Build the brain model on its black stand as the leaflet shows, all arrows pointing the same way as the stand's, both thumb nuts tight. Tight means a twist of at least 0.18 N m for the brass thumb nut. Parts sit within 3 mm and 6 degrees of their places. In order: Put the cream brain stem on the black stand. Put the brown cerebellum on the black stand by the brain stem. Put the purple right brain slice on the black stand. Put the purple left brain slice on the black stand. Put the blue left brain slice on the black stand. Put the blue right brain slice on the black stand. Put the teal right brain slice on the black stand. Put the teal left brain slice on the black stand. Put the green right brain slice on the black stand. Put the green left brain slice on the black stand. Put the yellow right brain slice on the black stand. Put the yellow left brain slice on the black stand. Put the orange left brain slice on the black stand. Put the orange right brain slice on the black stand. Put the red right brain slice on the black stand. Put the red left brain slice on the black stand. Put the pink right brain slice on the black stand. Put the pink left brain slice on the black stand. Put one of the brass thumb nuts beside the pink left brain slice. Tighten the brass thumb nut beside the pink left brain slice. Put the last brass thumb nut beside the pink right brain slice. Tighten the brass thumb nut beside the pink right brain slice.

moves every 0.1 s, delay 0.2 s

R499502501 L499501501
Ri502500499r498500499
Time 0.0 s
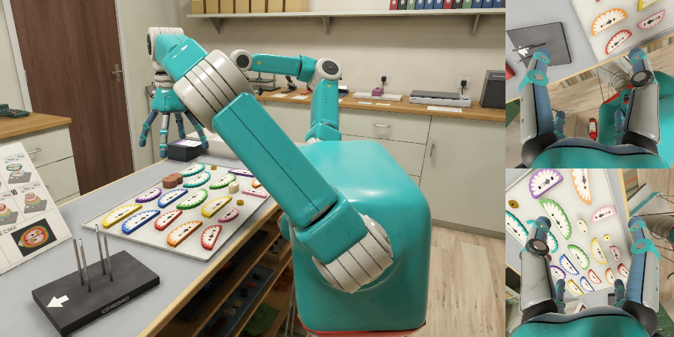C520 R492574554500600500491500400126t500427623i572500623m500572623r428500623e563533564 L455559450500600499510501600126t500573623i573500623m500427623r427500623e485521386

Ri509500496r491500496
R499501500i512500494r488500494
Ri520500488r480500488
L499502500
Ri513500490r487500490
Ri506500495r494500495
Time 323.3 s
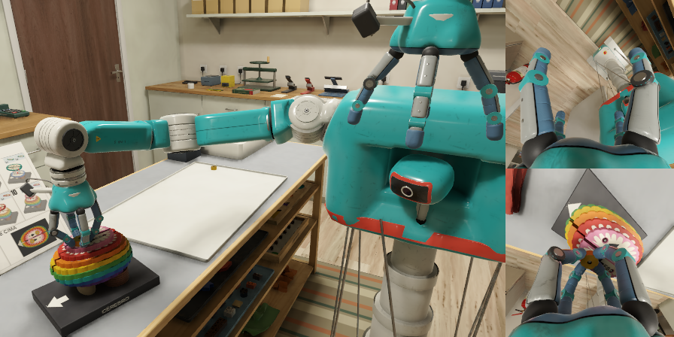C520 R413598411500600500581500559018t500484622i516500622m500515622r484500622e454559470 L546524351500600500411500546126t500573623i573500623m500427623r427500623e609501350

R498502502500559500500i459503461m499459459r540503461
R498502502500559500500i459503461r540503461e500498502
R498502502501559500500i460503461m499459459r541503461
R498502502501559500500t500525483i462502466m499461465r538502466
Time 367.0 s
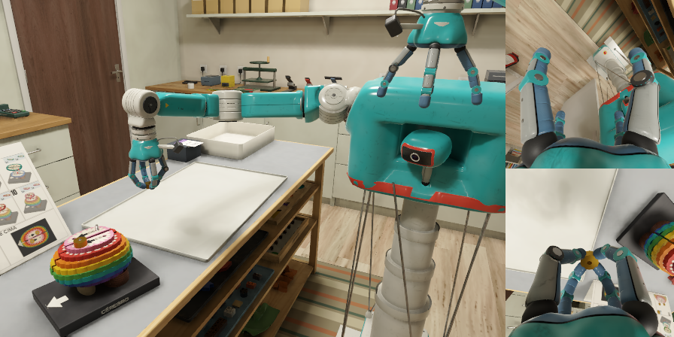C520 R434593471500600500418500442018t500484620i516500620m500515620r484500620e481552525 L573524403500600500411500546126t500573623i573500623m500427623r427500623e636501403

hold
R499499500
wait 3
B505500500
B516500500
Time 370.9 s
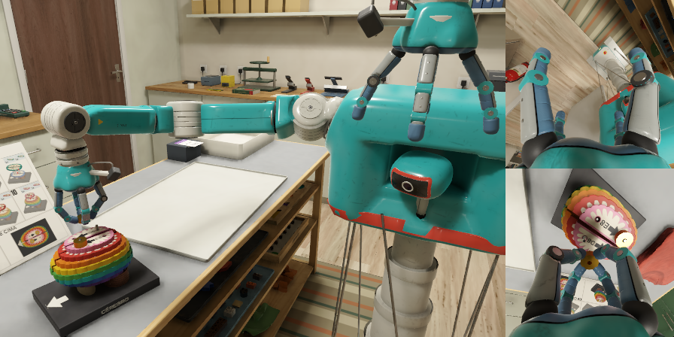C520 R410593424500600500419500442018t500484620i516500620m500515620r484500620e457552478 L549524357500600500411500546126t500573623i573500623m500427623r427500623e612501357

R513505503i462498467r538498466
R506506502i462498467r538498466
Ri462498467r538498466
R498503501i462498467r538498466
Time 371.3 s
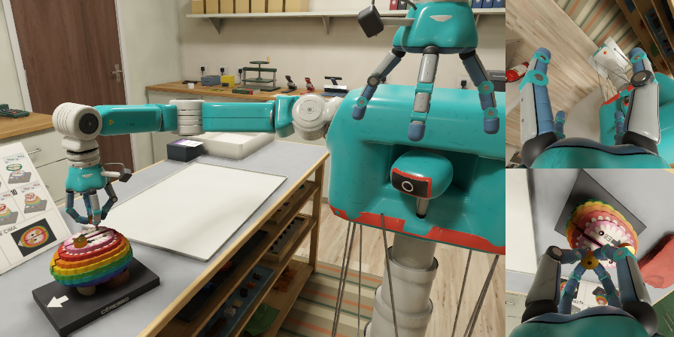C520 R416594425500600500419500442018t500484620i516500620m500515620r484500620e457551484 L549524357500600500411500546126t500573623i573500623m500427623r427500623e612501357

Ri462498467r538498466
R498502501i462498467r538498466
R498502501i462498467r538498466
R499503501i462498467r538498466
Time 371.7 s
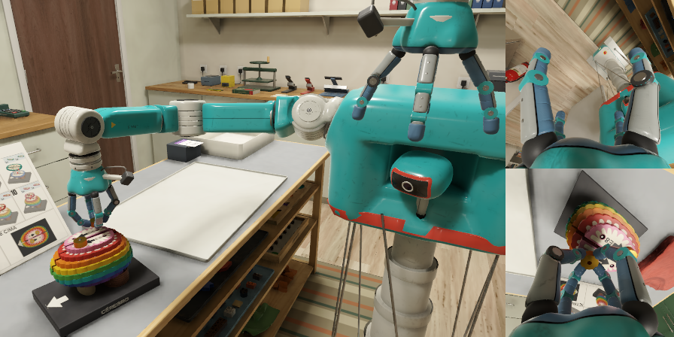C520 R416596425500600500418500442018t500484620i516500620m500515620r484500620e457552484 L549524357500600500411500546126t500573623i573500623m500427623r427500623e612501357

R500503501i462498467r538498466
R500503501i462498467r538498466
R499501501i462498467r538498466
Ri462498467r538498466
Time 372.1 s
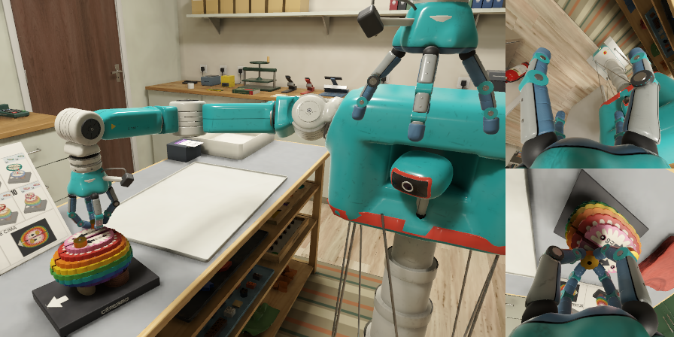C520 R416597425500600500418500442018t500484620i516500620m500515620r484500620e457552484 L549524357500600500411500546126t500573623i573500623m500427623r427500623e612501357

Ri462498467r538498466
Ri462498467r538498466
R499501501i462498467r538498466
R499502501i462498467r538498466
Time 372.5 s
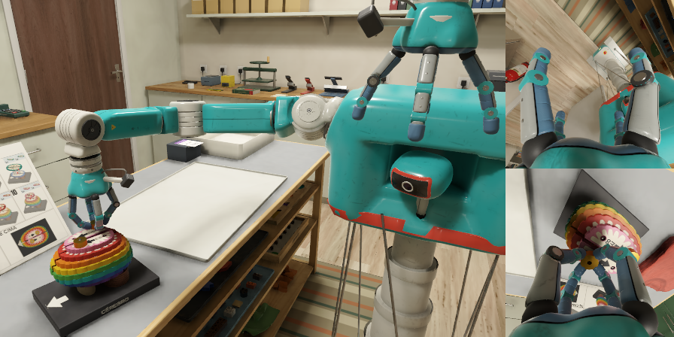C520 R416597425500600500419500442018t500484620i516500620m500515620r484500620e457552484 L549524357500600500411500546126t500573623i573500623m500427623r427500623e612501357

R499503501i462498467r538498466
R499503501i462498467r538498466
R499502501500511500500i462498467r538498466
R499501500500534500500i462498467r538498466
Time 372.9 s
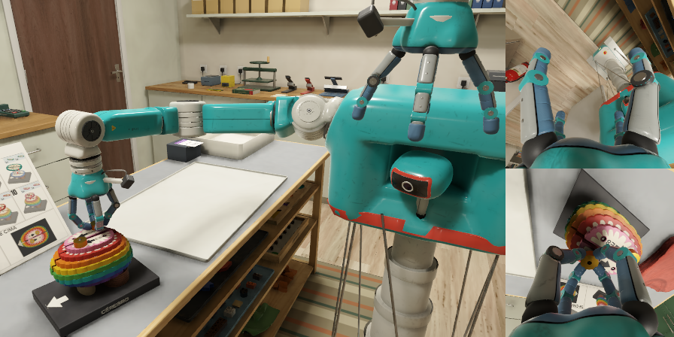C520 R416598425500600500418500442018t500484620i516500620m500515620r484500620e457553484 L549524357500600500411500546126t500573623i573500623m500427623r427500623e612501357

R499500500500551500500i462498467r538498466
R499500500500557501500i462498467r538498466
R499500500500559501500i462498467r538498466
R499500500499559501500i462498467r538498466e500502501
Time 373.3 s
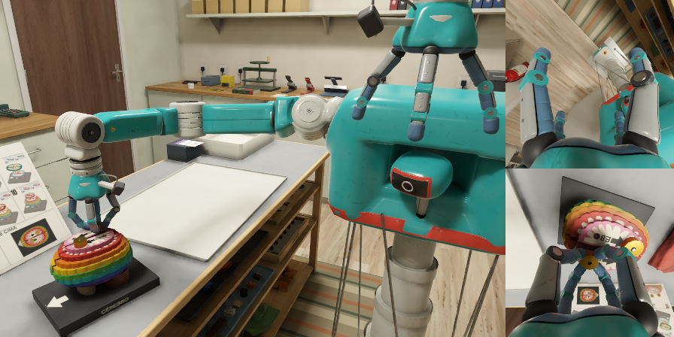C520 R416598425500600500402501482018t500484620i516500620m500515620r484500620e457553484 L549524357500600500411500546126t500573623i573500623m500427623r427500623e612501357

R499500500499559500500i462498467m500463467r538498466
R499500500500559500500i462498467r538498466
R499500500500559500500i462498467r538498466
R499500500500559501500i462498467r538498466e500504499
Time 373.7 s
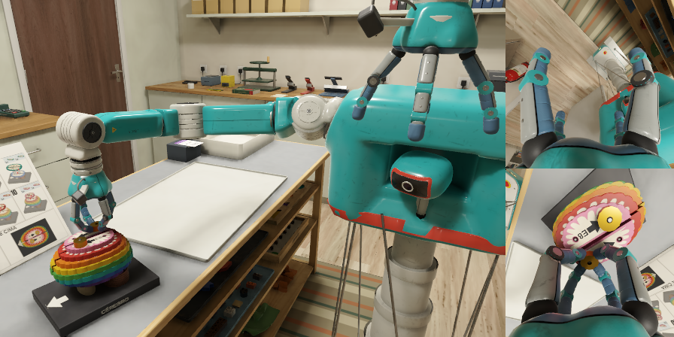C520 R416599425500600500423500564018t500484620i516500620m500515620r484500620e458554484 L549524357500600500411500546126t500573623i573500623m500427623r427500623e612501357

R499500500500559501500i462498467r538498466
R499500500500559501500i462498467r538498466
R499500500500559501500i462498467r538498466
R499500500500558501500i462498467r538498466
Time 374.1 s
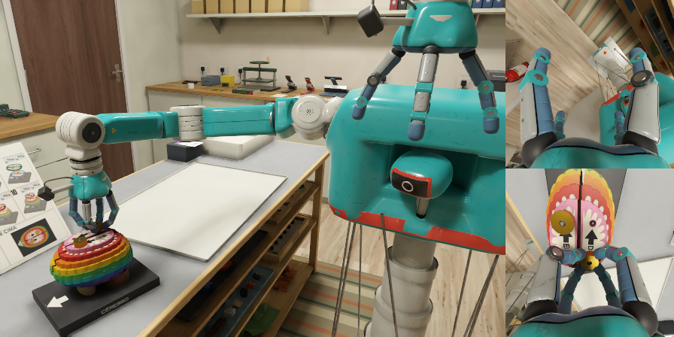C520 R416599425500600500500500600018t500484620i516500620m500515620r484500620e458556484 L549524357500600500411500546126t500573623i573500623m500427623r427500623e612501357

R499500500500558500500i462498466r538498466
R498501500500559500500i462498466r538498466e501504499
R498501500500559501500i462498466r538498466
R499501500500559501500t500527480i462498466r538498466
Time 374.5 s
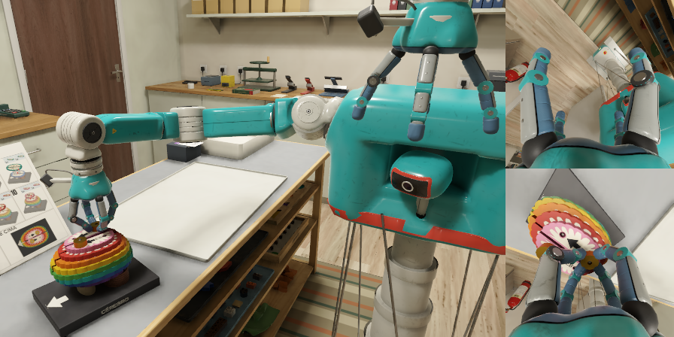C520 R416599425500600500577500564018t500484620i516500621m500515620r485500620e458556484 L549524357500600500411500546126t500573623i573500623m500427623r427500623e612501357

R499501500500559500500i462498466r538498466
R498500501500559500500i462498466r538498466e500497501
R498500501500559500500i462498466r538498466
R499501501500559501500i462498466r538498466
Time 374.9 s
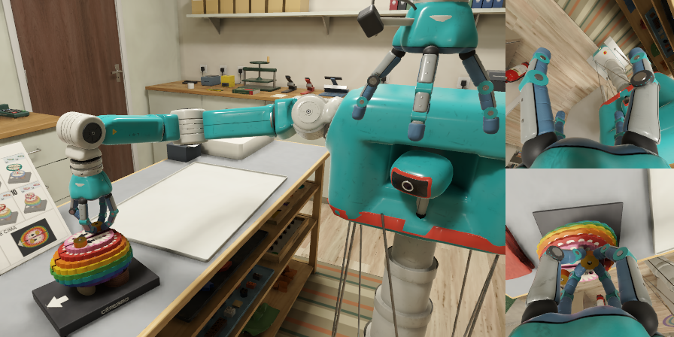C520 R416599425500600500598500482018t500484620i516500621m500515620r485500620e458558483 L549524357500600500411500546126t500573623i573500623m500427623r427500623e612501357

R499501501500559500500t500517491i475498485m500476485r525498485
R499501501500559500500t500502499i497500499m500497499r503500499
R499501501500559500500t500499500i501500500m500501500r499500500
R499502501500559500500t500498500i502500500m500502500r498500500
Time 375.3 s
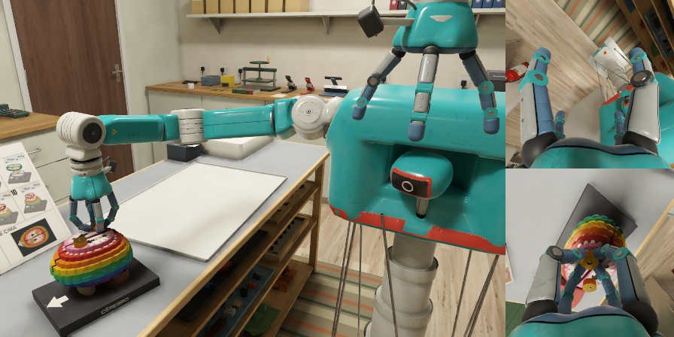C520 R416599425500600500549500413019t500484621i516500621m500515620r484500621e458558483 L549524357500600500411500546126t500573623i573500623m500427623r427500623e612501357

R499502501500547500500r499500499e501506499
R499501501500525500500
hold
Rt500500499
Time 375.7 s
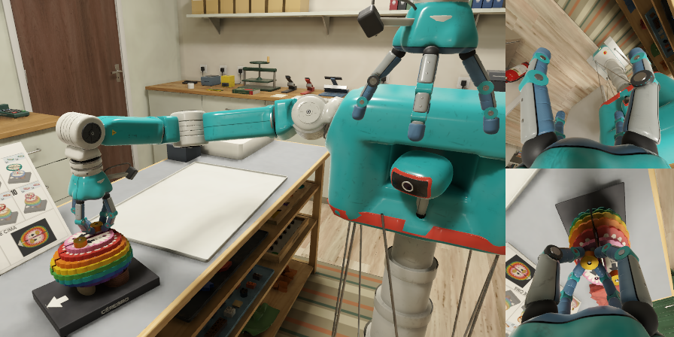C520 R416599425500600500470500405024t500481621i519500621m500518621r481500621e458560483 L549524357500600500411500546126t500573623i573500623m500427623r427500623e612501357

Rr502500499
R499500501500489500500m500499499
R499500501500467500500
R499499501500451500500
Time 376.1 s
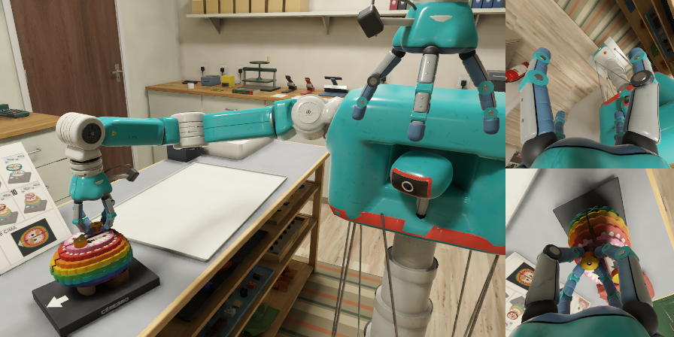C520 R416599425500600500464500407025t500480621i519500621m500519621r481500621e458560482 L549524357500600500411500546126t500573623i573500623m500427623r427500623e612501357

R499498501500445499500t500501500
R499498500500444499500r502500500
R499499501500444499500
R499500501499444500500
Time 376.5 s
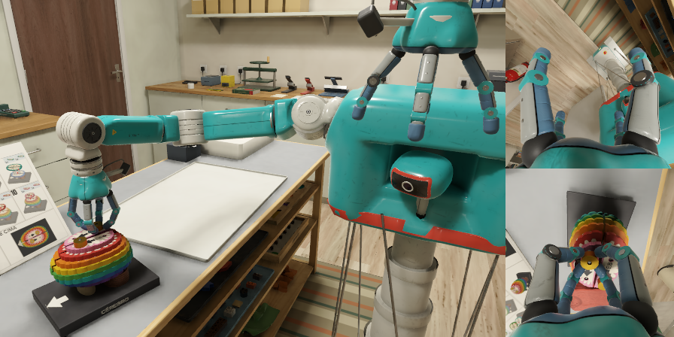C520 R416598425500600500526500403025t500480620i519500621m500519621r481500621e458558483 L549524357500600500411500546126t500573623i573500623m500427623r427500623e612501357

R499500501499443500500e499497501
R499500501500443499500
R499500501500444499500i499500499
R499499501500444500500m500499500
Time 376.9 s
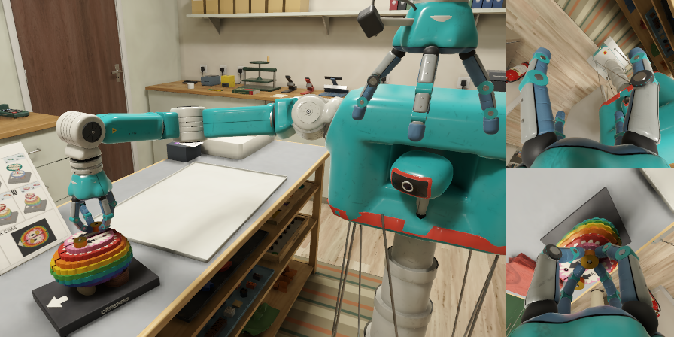C520 R416598425500600500589500455024t500481621i519500621m500518621r482500621e458557484 L549524357500600500411500546126t500573623i573500623m500427623r427500623e612501357

R499499501500444500500
R499500501500444500500
R498500501500444499500r501500499
R498500501500444499500e500499500
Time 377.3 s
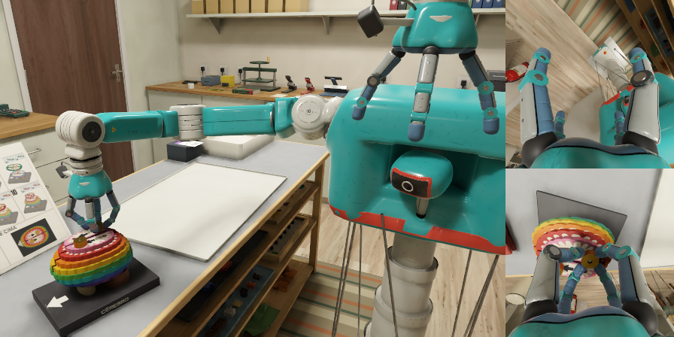C520 R416598425500600500593500536025t500481620i519500621m500519621r482500621e458555484 L549524357500600500411500546126t500573623i573500623m500427623r427500623e612501357

R499500501499443500500
R499500501499443500500
R498499501500444499500
R498499501500444499500
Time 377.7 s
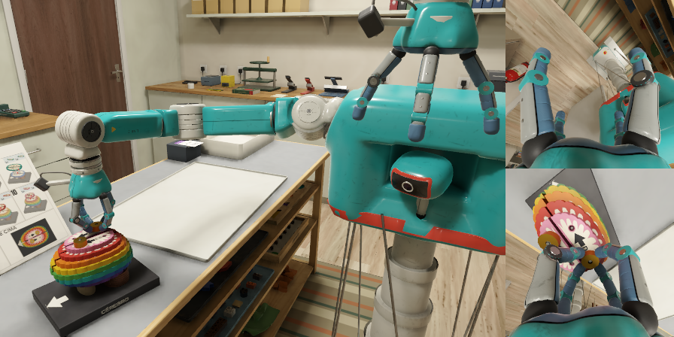C520 R416598425500600500536500593025t500481620i519500621m500519621r482500621e458554484 L549524357500600500411500546126t500573623i573500623m500427623r427500623e612501357

R499500500500444500500m500498499
R499500501500444500500
R499500501500444499500
R499500500500444499500m500497499
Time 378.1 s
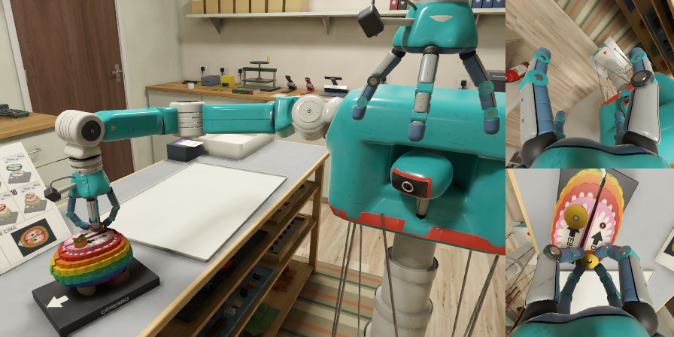C520 R416598425500600500454500589025t500481620i519500621m500519621r481500621e457553484 L549524357500600500411500546126t500573623i573500623m500427623r427500623e612501357

R499500500500443499500
R499500501499443500500t500499502i500500502m500504502r495500502e500500502
R498500501499444500500m500505502
R499500501500444499500t500500502
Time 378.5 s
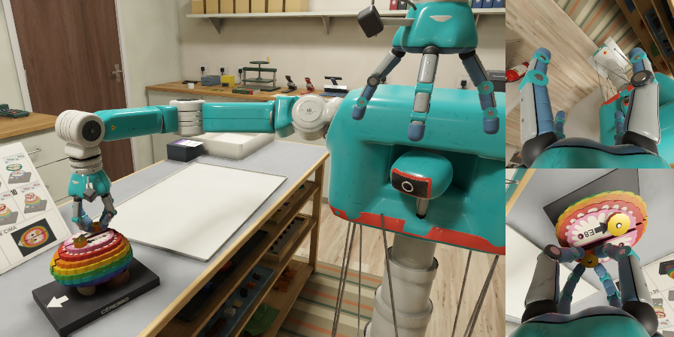C520 R416598425500600501403500525024t500481620i519500621m500519621r481500621e457552484 L549524357500600500411500546126t500573623i573500623m500427623r427500623e612501357

R499500500501444499500t500502501i498500501m500503501
R499501501500465500500t500503499i494500498m500494498r506500498
R499501501500511500500t500517491i475500486m500474487r526500487
R498501501500546500500t500527481i463500470m500461471r539500472
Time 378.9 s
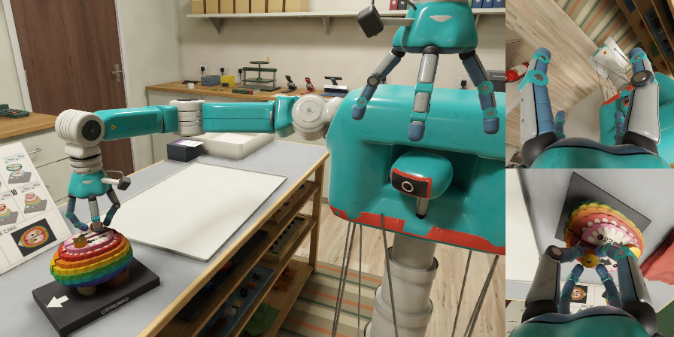C520 R416597425500600500416500445029t500480623i519500623m500523623r477500623e457552484 L549524357500600500411500546126t500573623i573500623m500427623r427500623e612501357

R498500501500558501500t500524484i466500473m500468476r533500476
R498500501500560501500t500522486i469500476m500471480r529500480
R498500501500560500500
R499500501499560500500t500522485i468500474m500470478r531500477e500501501
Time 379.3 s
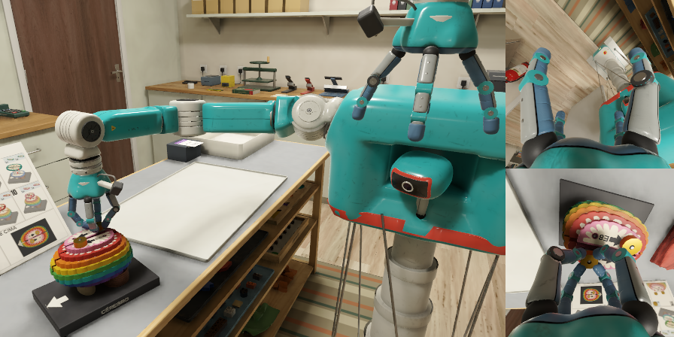C520 R416598425500600501401500487019t500484621i515500621m500516620r483500621e457552484 L549524357500600500411500546126t500573623i573500623m500427623r427500623e612501357

R499500501500560501500t500525482i465500469m500466473r534500473
R499500501500560501500t500528479i462500465m500464469r537500468
R499500501500560500500t500525482i465500470m500466473r534500473
R499499501500560500500t500522486i468500475m500469478r531500478e501504500
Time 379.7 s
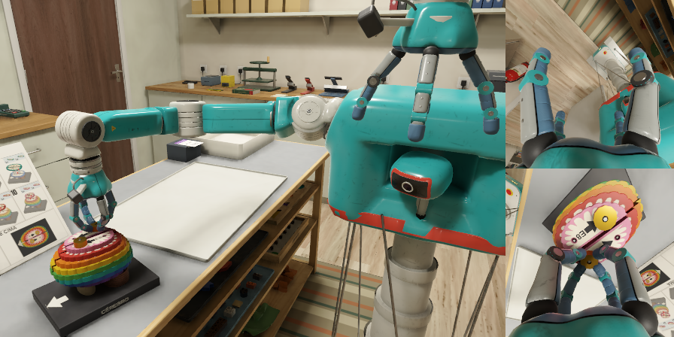C520 R416598425500600500428500570019t500484621i515500621m500516620r483500620e457553484 L549524357500600500411500546126t500573623i573500623m500427623r427500623e612502357

R500499501500560500500t500519488i471500479m500473482r527500482
R500500501500560501500t500520487i470499477m500471480r529499480
R500500500500560501500
R500500500500560500500t500522485i468499474m501469477r531499477
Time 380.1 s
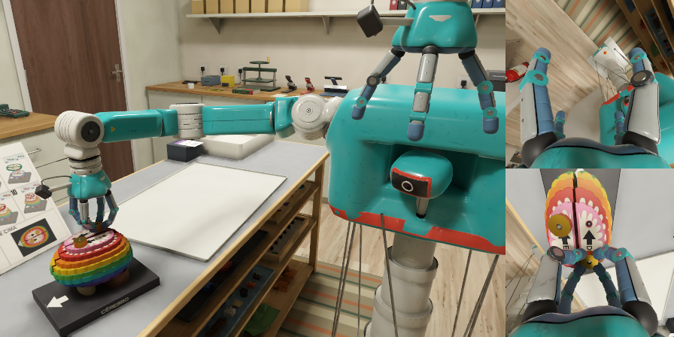C520 R416598425501600500509500600019t500484621i515500621m500516620r483500621e458554484 L549524357500600500411500546126t500573623i573500623m500427623r427500623e612501357

R500500500500560500500t500525483i465499470m501466473r534499473
R500500500500560501500t500527480i462499465m501463468r537499468
R500500500500560501500
R499500500499560500500r537499468e500505499
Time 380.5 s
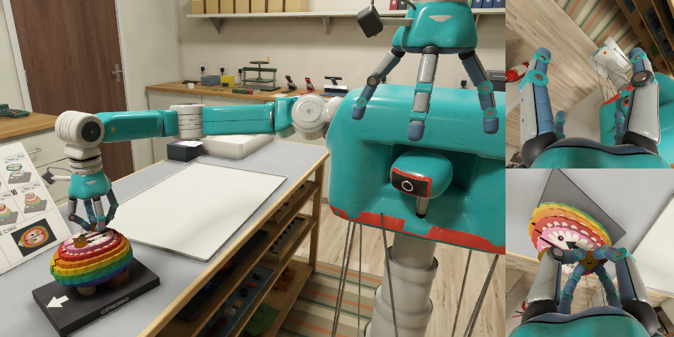C520 R416598425500600500584499555019t500484621i515500621m500516620r483500620e458555484 L549524357500600500411500546126t500573623i573500623m500427623r427500623e612501357

R499500500499560500500i462499465m501464468r537499468
R499500499500560500500
R499500499500560500500
R499500500500560501500
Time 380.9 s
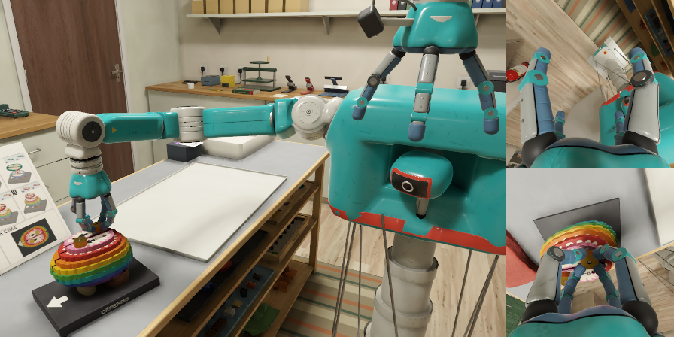C520 R416598425500600500595500469019t500484621i515500621m500516620r483500620e458557484 L549524357500600500411500546126t500573623i573500623m500427623r427500623e612501357

R499500500500560501500
R498500500500560500500t500516490i475499484m501477485r524499485e501507497
R498500500500560500500t500502499i497500499m500497499r503500499
R498500500500549500500t500499500i501500500m500501500r499500500
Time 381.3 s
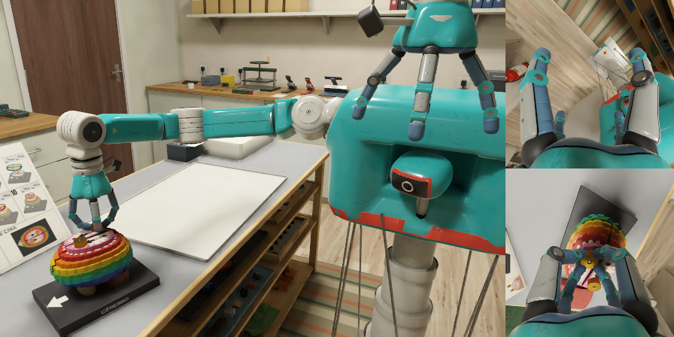C520 R416598425500600500536500407019t500484621i515500621m500516620r483500620e458557484 L549524357500600500411500546126t500573623i573500623m500427623r427500623e612501357

R498500500500525500500t500498500i502500500m500502500r498500500
R499501501500507500500t500498500i502500500m500502500r498500500
R499501501
Rm500501500
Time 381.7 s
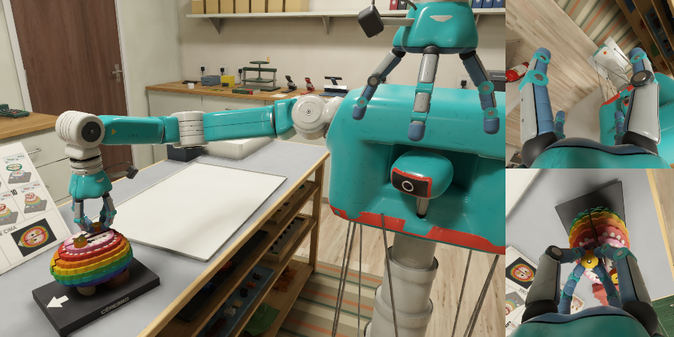C520 R416598425500600500470500404023t500481622i518500622m500518621r481500621e458560482 L549524357500600500411500546126t500573623i573500623m500427623r427500623e612501357

R499500501500489500500
R499500501500467500500r501500500
R499500501499451499500t500498501i503500500m500502501r499500501
R499499501500445499500t500497501i504500500m500503501r498500501
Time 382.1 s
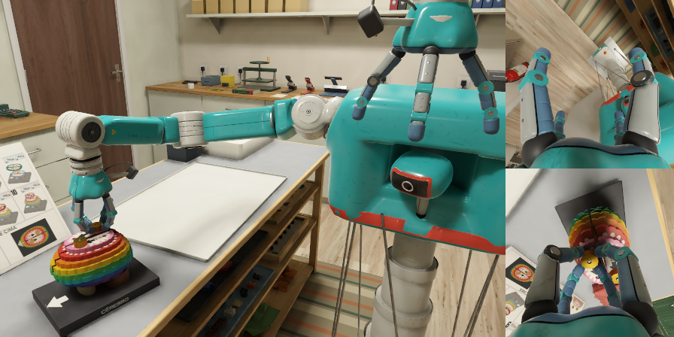C520 R416598425500600501475501403026t500480622i519500622m500519621r480500621e458560483 L549524357500600500411500546126t500573623i573500623m500427623r427500623e612501357

R498499501500444500500
R499499500500444500500t500498501i503500501m500503501r497500501
R499500500500444499500t500498500i502500501m500503501r497500501
R499500501500443499500t500498500i502500501e500498501
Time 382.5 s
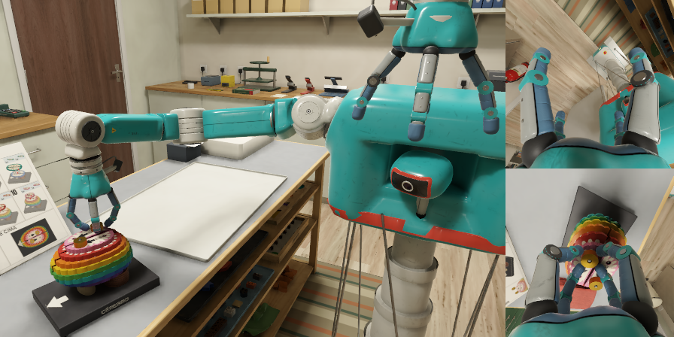C520 R416598425500600500551500414030t500478622i522500622m500521622r479500622e458557483 L549524357500600500411500546126t500573623i573500623m500427623r427500623e612501357

R499500501499444499500m500502501
R499500501500444500500
R498499501500444500500
R499500501500444500500r499500500
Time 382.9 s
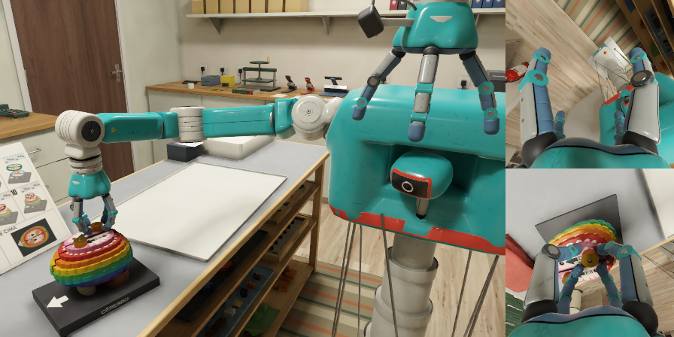C520 R416598425501600500598499480035t500476623i524500623m500524623r476500623e458556483 L549524357500600500411500546126t500573623i573500623m500427623r427500623e612502357

R499501501500444499500
R499501501500443499500
R498500501499444499500
R499500501499444500500
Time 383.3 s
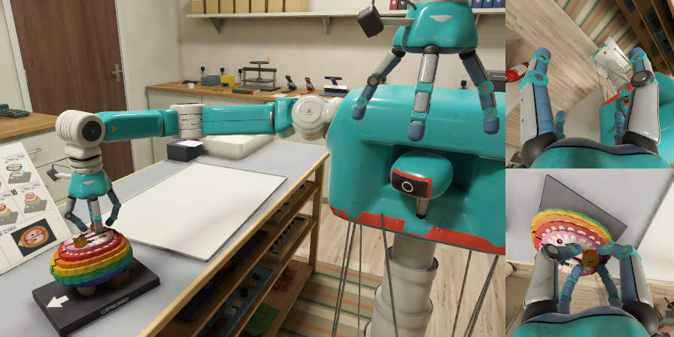C520 R416598425500600501580500559036t500476623i524500623m500525623r476500623e458554484 L549524357500600500411500546126t500573623i573500623m500427623r427500623e612501357

R499500501500444500500e500498501
R499500501500444500500
R499500500500444499500
R499500501500443499500
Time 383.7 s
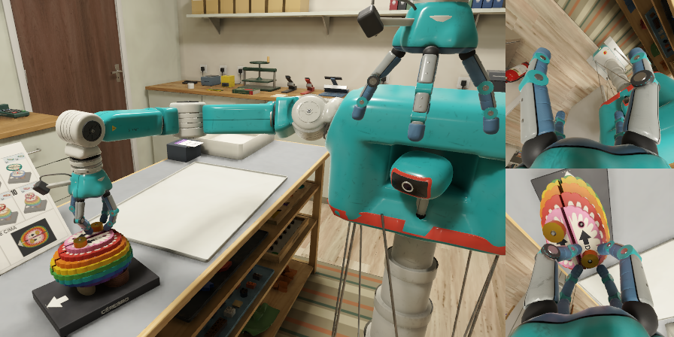C520 R416598425500600500509500600036t500476623i524500623m500525623r475500623e458553484 L549524357500600500411500546126t500573623i573500623m500427623r427500623e612501357

R499500501500443500500
R499500501500444500500
R499500501500444499500
R498500501500444499500
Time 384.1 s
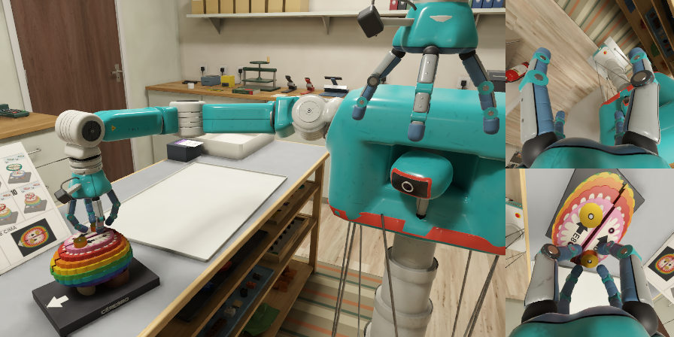C520 R416598425500600500432500573036t500476623i524500623m500525623r475500623e457552484 L549524357500600500411500546126t500573623i573500623m500427623r427500623e612501357

R498500501500444499500t500504500i495500500m500495500r504500500
R499500501500444500500e500499501
R499500501500444500500t500504501i495500500r504500500
R499502501500444499500t500504501i495500500m500495500r504500500
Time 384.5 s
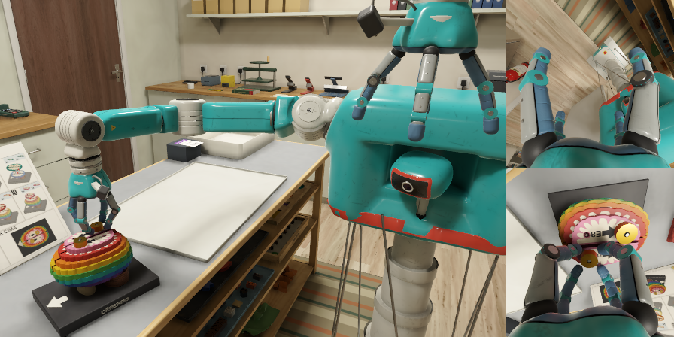C520 R416598425500600500400500499035t500476623i524500623m500524623r476500623e457551484 L549524357500600500411500546126t500573623i573500623m500427623r427500623e612501357

R499502501500465499500t500504500i497500500r504500500
R499501501500509500500t500508497i488500495m500488495r512500496
R499500501500543500500t500517491i475500486m500476486r524500487
R499500501500556500500t500520487i470500480m500471480r529500481
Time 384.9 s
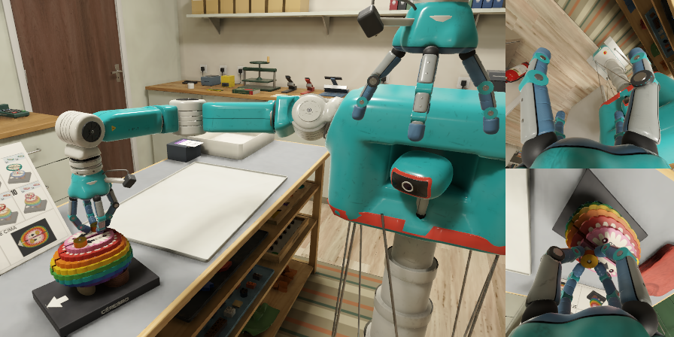C520 R416598425500600500426500433024t500481624i518500623m500519623r480500623e457551484 L549524357500600500411500546126t500573623i573500623m500427623r427500623e612501357

R499500501500558501500t500517490i474500484m500475485r525500485
R499499501500557501500t500515492i477500486m500477487r522500487e500502500
R499499501499557501500
R499500501499558500500t500515492
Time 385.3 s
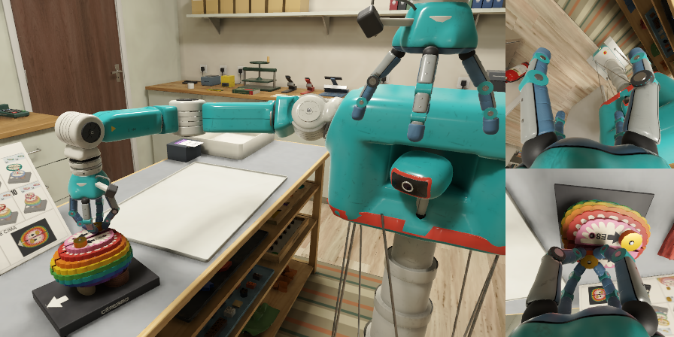C520 R416598425500600501400500500020t500483622i516500622m500516622r483500622e457552484 L549524357500600500411500546126t500573623i573500623m500427623r427500623e612501357

R499499501500558500500
R499499501500557500500
R499500501500557501500t500514492i478500487m500479487r521500488
R499500500500557501500e501503501
